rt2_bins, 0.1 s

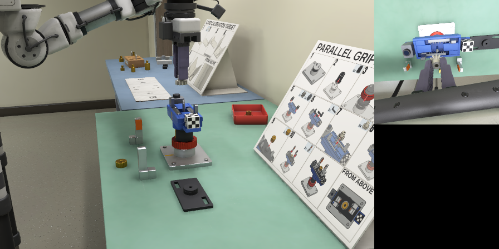R 538 -358 204, -1 1 -100, -5 -100 -1, 15. Base. Camera 178 -1156 367, 40 86 -31, 90 -43 -2

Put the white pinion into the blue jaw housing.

0 129 128 121 128 128 128 255 128 128 128
